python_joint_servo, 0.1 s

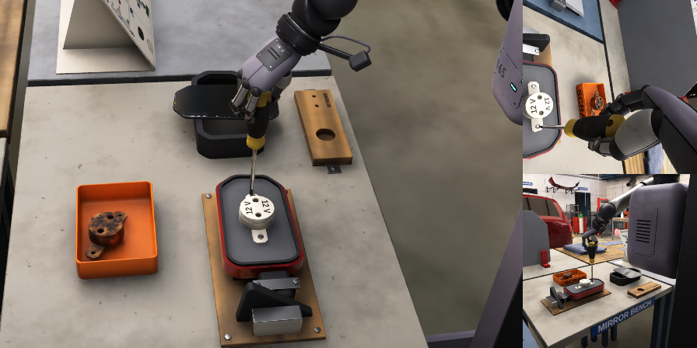R joints 131 40 47 127 64 51 -119, 458 -68 231, 10 -24 -97, 87 49 -3, 25, tips 10 16 105, 19 54 105, 4 54 103, -8 36 47. Torso joints 810. Base. Camera 665 871 969, -17 -73 -67, -98 18 6
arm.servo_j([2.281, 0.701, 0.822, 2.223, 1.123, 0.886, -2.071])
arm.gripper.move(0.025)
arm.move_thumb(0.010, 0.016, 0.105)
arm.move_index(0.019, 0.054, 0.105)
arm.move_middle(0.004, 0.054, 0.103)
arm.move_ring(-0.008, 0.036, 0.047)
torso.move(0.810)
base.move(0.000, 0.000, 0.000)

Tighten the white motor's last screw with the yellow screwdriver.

arm.servo_j([2.211, 0.482, 0.897, 2.110, 1.271, 1.280, -1.482])
arm.gripper.move(0.010)
arm.move_thumb(0.015, 0.046, 0.095)
arm.move_index(0.018, 0.042, 0.100)
arm.move_middle(0.005, 0.041, 0.098)
